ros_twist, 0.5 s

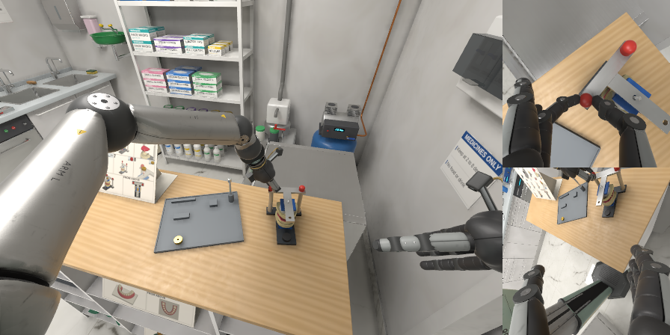R 393 -186 364, 20 64 -74, 42 -74 -52, 126, tips 0 -75 145, 23 74 147, 0 74 147, -23 74 147. L 714 87 151, 33 -28 -90, -68 -73 -2, 15, tips 0 17 144, 23 -87 141, 0 -16 145, -23 -78 145. Base. Camera 139 19 695, 76 19 -62, 24 -97 0

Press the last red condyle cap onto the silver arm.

right_twist: {linear: {x: 0.000, y: 0.000, z: 0.000}, angular: {x: 0.00, y: 0.00, z: 0.00}}
right_gripper: {position: 0.126}
right_thumb: {thumb_x: 0.000, thumb_y: 0.000, thumb_z: 0.000}
right_index: {index_x: 0.000, index_y: 0.000, index_z: 0.000}
right_middle: {middle_x: 0.000, middle_y: 0.000, middle_z: 0.000}
right_ring: {ring_x: 0.000, ring_y: 0.000, ring_z: 0.000}
left_twist: {linear: {x: -0.001, y: 0.000, z: 0.003}, angular: {x: 0.00, y: 0.00, z: 0.00}}
left_gripper: {position: 0.018}
left_thumb: {thumb_x: 0.000, thumb_y: 0.055, thumb_z: 0.027}
left_index: {index_x: 0.000, index_y: 0.005, index_z: 0.004}
left_middle: {middle_x: 0.000, middle_y: -0.080, middle_z: 0.048}
left_ring: {ring_x: 0.000, ring_y: 0.000, ring_z: 0.000}
cmd_vel: {linear: {x: 0.000, y: 0.000}, angular: {z: 0.000}}
